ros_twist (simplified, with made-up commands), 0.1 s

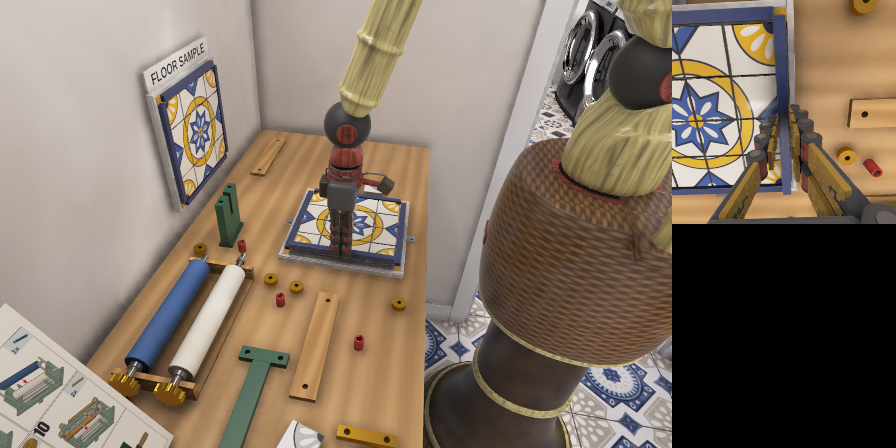R 488 146 58, -1 0 -100, -17 99 0, 12. Base. Camera 283 794 646, 25 -75 -62, -94 -34 3

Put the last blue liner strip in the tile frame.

twist: {linear: {x: -0.003, y: 0.004, z: -0.024}, angular: {x: 0.00, y: 0.00, z: 0.00}}
gripper: {position: 0.006}
cmd_vel: {linear: {x: 0.000, y: 0.000}, angular: {z: 0.00}}
